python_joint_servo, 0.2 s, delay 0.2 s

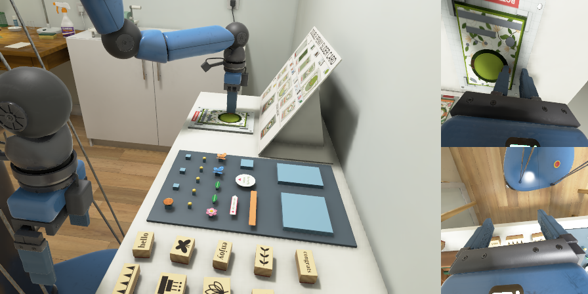R joints 0 -30 130 0 -105 0, 230 -216 869, -8 0 -100, 0 100 0, 94. L joints 27 12 84 0 -95 -32, 463 412 828, 0 0 -100, 8 100 0, 25. Torso joints 741. Base. Camera 461 -508 1226, -3 86 -52, 100 6 4
right.servo_j([0.003, -0.527, 2.272, 0.000, -1.830, 0.000])
right.gripper.move(0.094)
left.servo_j([0.475, 0.207, 1.459, 0.001, -1.664, -0.551])
left.gripper.move(0.025)
torso.move(0.741)
base.move(0.000, 0.000, 0.000)

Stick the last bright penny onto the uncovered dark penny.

right.servo_j([0.009, -0.528, 2.273, 0.001, -1.829, -0.006])
left.servo_j([0.407, 0.154, 1.625, 0.000, -1.776, -0.483])
left.gripper.move(0.031)
